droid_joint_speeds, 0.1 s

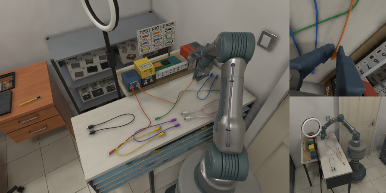R joints 34 38 93 18 38 18, 589 -323 53, 28 4 -96, 87 41 27, 11. Torso joints 135. Base. Camera -100 351 873, 63 -27 -73, -45 -89 -6

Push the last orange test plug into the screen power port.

[-0.23, -0.28, 0.21, 0.07, 0.12, -0.50, 0.94, 0.000, 0.000, 0.000, 0.00]
